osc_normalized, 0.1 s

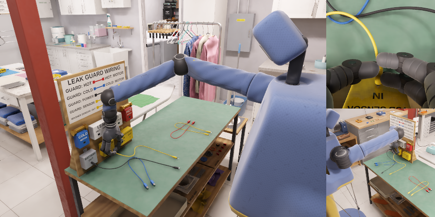R 881 72 74, 5 0 -100, 0 100 0, 0, tips 0 -13 160, 15 3 161, -15 11 161. Base. Camera -22 801 843, 54 -74 -40, -81 -58 -2

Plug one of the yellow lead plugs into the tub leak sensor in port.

[0.008, 0.001, -0.001, 0.000, 0.000, 0.000, 0.99, 0.000, 0.000, 0.000, 0.000, 0.000, 0.000, 0.000, 0.000, 0.000, 0.000, 0.000, 0.000]
